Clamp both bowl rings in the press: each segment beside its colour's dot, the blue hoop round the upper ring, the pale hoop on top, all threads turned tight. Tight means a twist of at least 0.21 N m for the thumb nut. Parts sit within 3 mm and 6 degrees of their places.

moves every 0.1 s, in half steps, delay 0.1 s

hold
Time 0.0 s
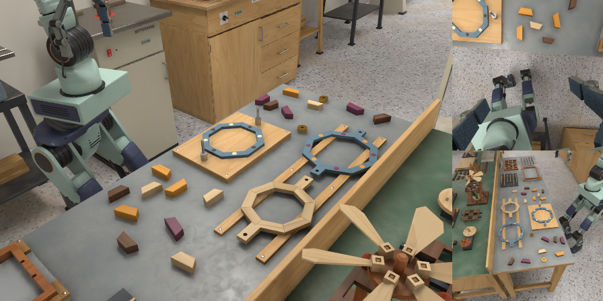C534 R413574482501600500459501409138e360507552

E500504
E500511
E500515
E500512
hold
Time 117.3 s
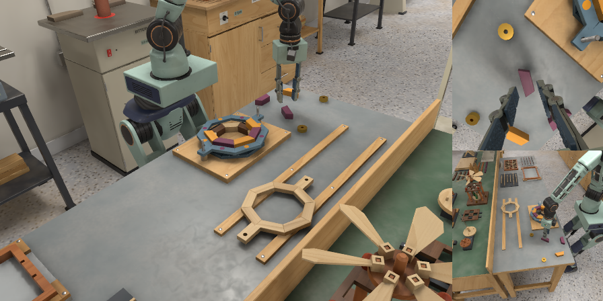C534 R545644541499600500402499483038e486515568

hold
hold
hold
R500524497
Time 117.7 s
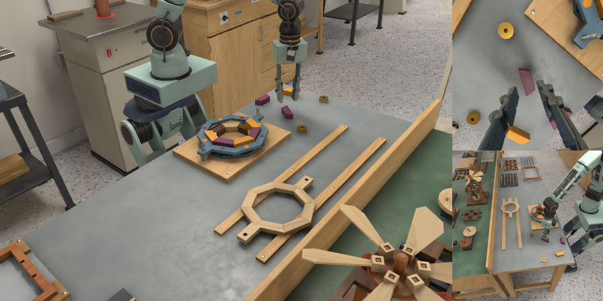C534 R545644542500600500401500483038e486515568

R499548494500498500500
R500554497
R500544500
R500524500498500499500
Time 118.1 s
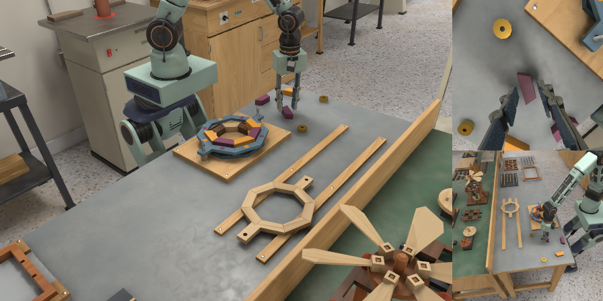C534 R545653541500600500402500483038e491518567

hold
hold
R500500500500500500474
hold
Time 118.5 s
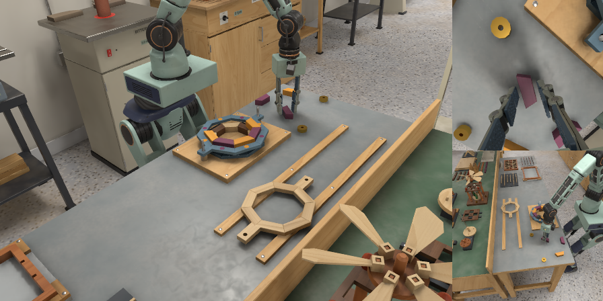C534 R545655541500600500402500483038e493520567

hold
hold
hold
hold
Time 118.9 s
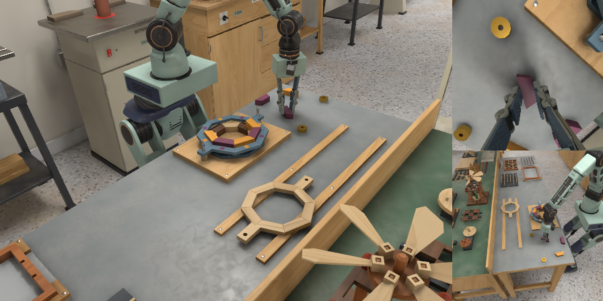C534 R545655541500600500402500483023e493520567

hold
hold
R496470499500498500500
R489440494500492500500
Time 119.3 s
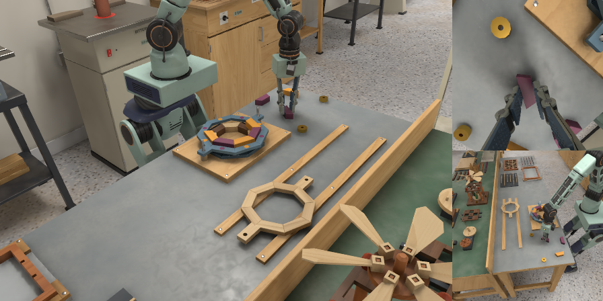C534 R545655541500600500402500482023e493520567

R471416481500476500500
R449410465502458501500
R424420451502442501500
R408442442500432503500
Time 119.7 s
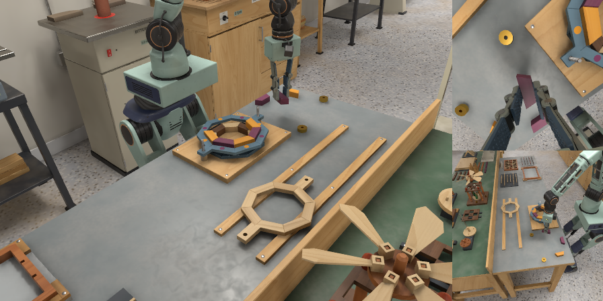C534 R537637535501600500408501460023e479512567

R398462437500428503500
R393478433500428503500
R396502433500432503500
R405522440500440503500
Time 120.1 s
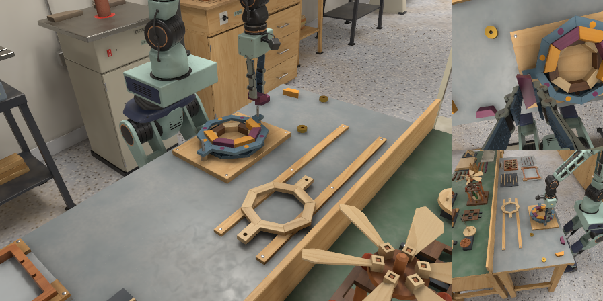C534 R515629522501600500441501419023e461507566

R437540458499460502500
R467548478499476502500
R488532493
R498512499
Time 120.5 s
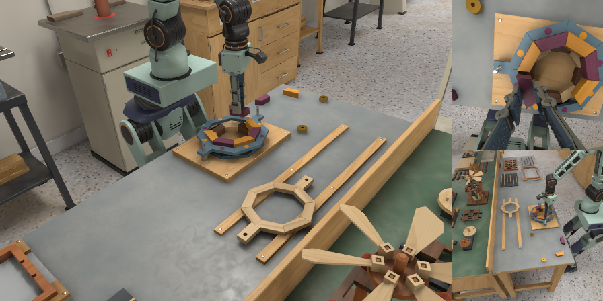C534 R503638514500600501464501407023e461508562

hold
hold
R500500500
hold
R500504500498500499500
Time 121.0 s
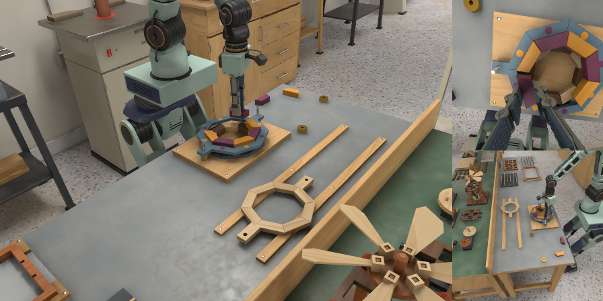C534 R503638514500600500464500407023e462508562

R500512500
R500520500498500499500
R501526498
R503524500
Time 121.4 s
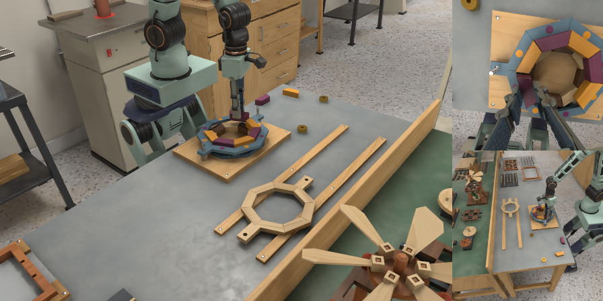C534 R503641514500600499465499407023e463508561

R505518504
R505512504
R503506502
R502504501
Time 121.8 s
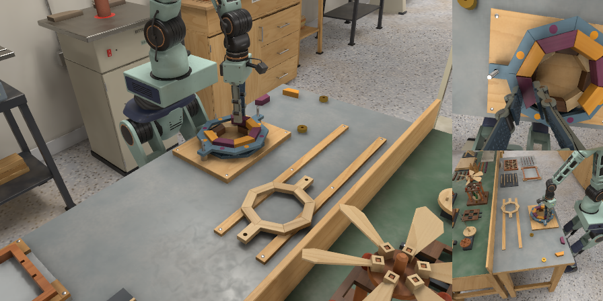C534 R504645514500600499464499407023e466509559

hold
hold
R500500500500500500511
hold
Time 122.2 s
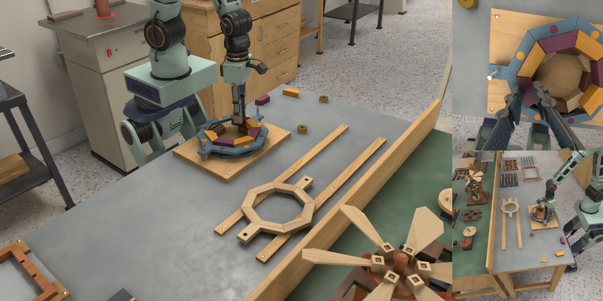C534 R504645514501600499464499407023e467509559

hold
hold
R500496500
R502474504
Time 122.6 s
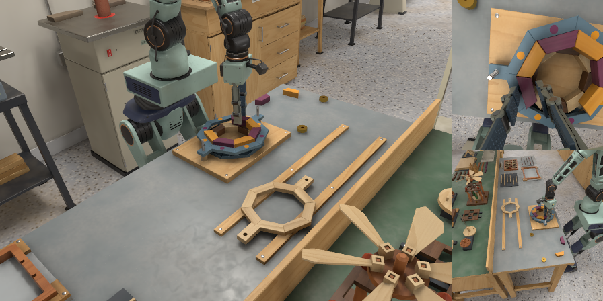C534 R504645514501600499464499407034e467509559

R509450512500502500504
R531434535500504500500
R552436561500508500500
R567460582500510500500
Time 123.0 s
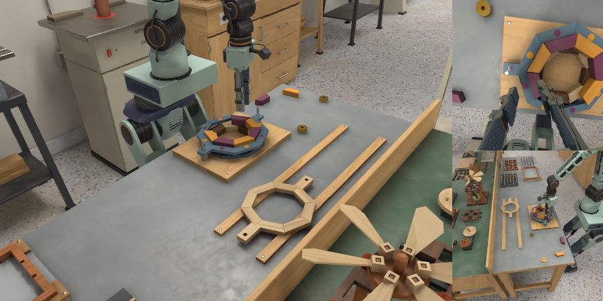C534 R509634520501600499462499407038e460507564

R574488592502512501500
R579510596502512501500
R579520596501514498500
R576526596501514498500
